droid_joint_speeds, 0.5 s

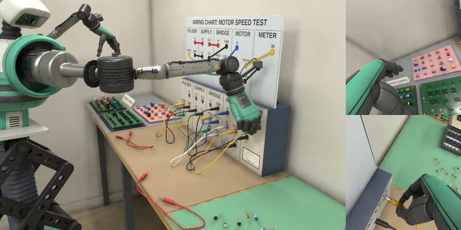R joints 96 78 -89 56 72 -75 99, 479 -713 170, 40 20 -89, -32 -88 -34, 0, tips 15 36 124, 16 58 125, 7 45 64, -10 43 57, -21 41 51. L joints 98 40 -62 108 65 -100 58, 511 113 354, 0 0 -100, -100 0 0, 96, tips 15 12 123, 21 -106 124, 4 -106 125, -13 -107 122, -28 -104 102. Torso joints 255. Base. Camera -320 -1164 510, 67 67 -31, 70 -71 -1

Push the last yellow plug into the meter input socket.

[0.00, -0.02, 0.00, -0.02, 0.00, 0.00, -0.01, 1.00, -0.002, -0.005, 0.002, -0.001, 0.005, 0.002, 0.000, 0.000, 0.008, 0.000, -0.002, 0.008, -0.001, -0.002, 0.006, 0.00, 0.00, 0.00, 0.00, 0.00, 0.00, 0.00, 0.00, 0.000, 0.000, 0.000, 0.000, 0.000, 0.000, 0.000, 0.000, 0.000, 0.000, 0.000, 0.000, 0.000, 0.000, 0.000, 0.000, 0.000, 0.000, 0.000]
